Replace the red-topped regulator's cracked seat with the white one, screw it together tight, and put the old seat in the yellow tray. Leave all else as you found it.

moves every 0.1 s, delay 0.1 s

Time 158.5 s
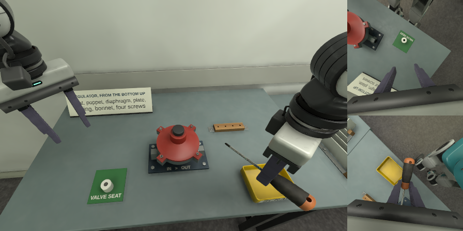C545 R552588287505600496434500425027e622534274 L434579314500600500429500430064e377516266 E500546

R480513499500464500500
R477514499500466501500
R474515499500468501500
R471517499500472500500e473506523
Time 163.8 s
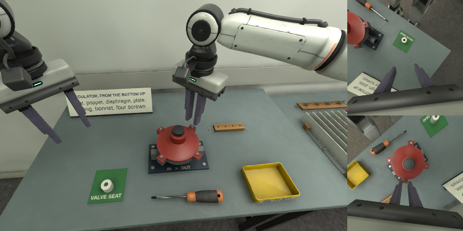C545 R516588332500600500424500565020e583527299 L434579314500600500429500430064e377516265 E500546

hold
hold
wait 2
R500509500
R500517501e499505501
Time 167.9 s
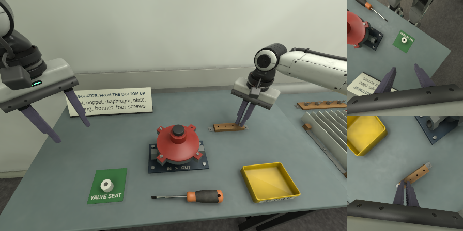C545 R566612350500600500424500565008e607538287 L434579314500600500429500430064e377516266 E500546

R502500501
R505500503
R505500503
R503500502
hold
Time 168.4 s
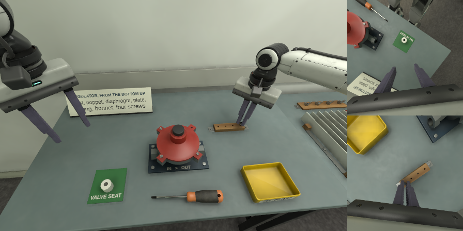C545 R568612351500600500424500565008e607538287 L434579314500600500429500430064e377516266 E500546

hold
hold
R500500500
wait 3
R500501500500500501500
R500503500
R500505500
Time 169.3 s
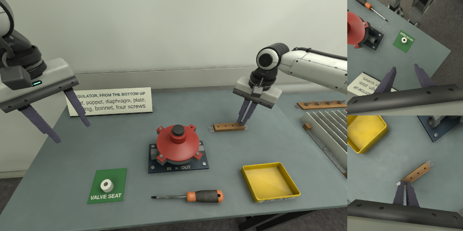C545 R568613351500600500424500565008e608539287 L434579314500600500429500430064e377516266 E500546

R500506500
R500506500
R500506500
R500505500
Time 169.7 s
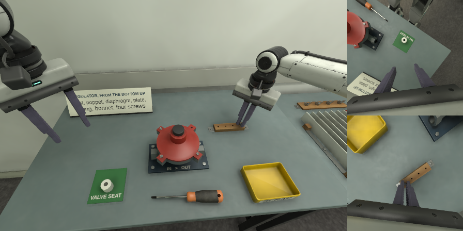C545 R568615351500600500424500565008e607540287 L434579314500600500429500430064e377516266 E500546

hold
hold
R500500500500500500511
hold
hold
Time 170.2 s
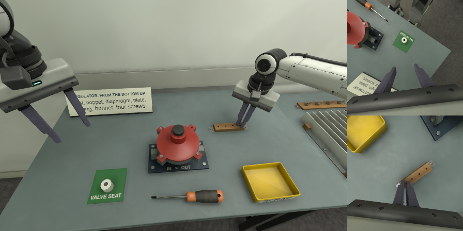C545 R568616351500600500424500565008e607540287 L434579314500600500429500430064e377516266 E500546

hold
R500498500
R500488500
R499475499
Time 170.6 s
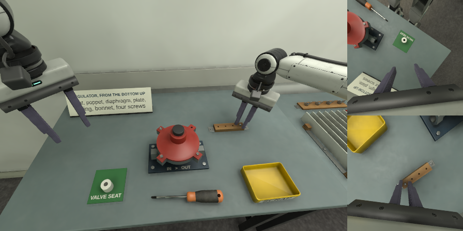C546 R568615351500600500424500565019e607540287 L434579314500600500429500430064e377516266 E500546

R494459496
R488448493e500476500 Le500499500
R479445487e497473501
R469451481
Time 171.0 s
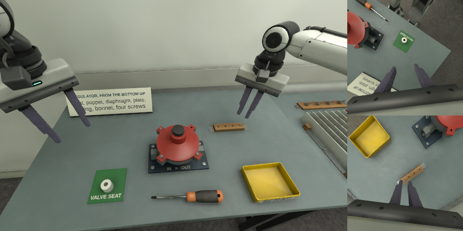C545 R564596349499600501424499565019e608533287 L434579314500600500429500430064e377516266 E500546

R460461475
R453470472
R449481469
R446489467
